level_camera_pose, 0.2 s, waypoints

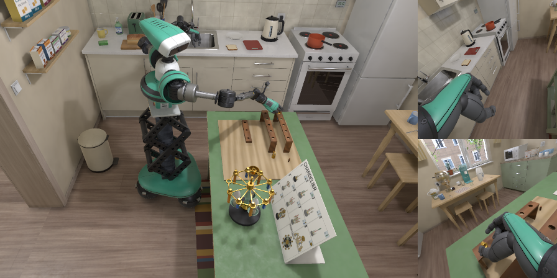R 527 1113 1546, 60 65 47, 62 1 -79, 19, tips 15 23 125, 15 71 125, 6 43 74, -10 40 66, -21 39 59. L -58 898 2036, 19 97 -18, -68 0 -73, 16, tips 15 -25 124, 15 -69 126, 6 -43 74, -10 -40 66, -22 -39 59. Base. Camera 1278, 3 68 73, 100 -4 0
R632778637560565547562501421019t500500500i500500500m500500500r500500500l500500500 L485725759519597482432500427016t500500500i500500500m500500500r500500500l500500500 B500500500

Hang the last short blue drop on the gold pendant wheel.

R634783638559564548562502421019 Lt500501500i499500500
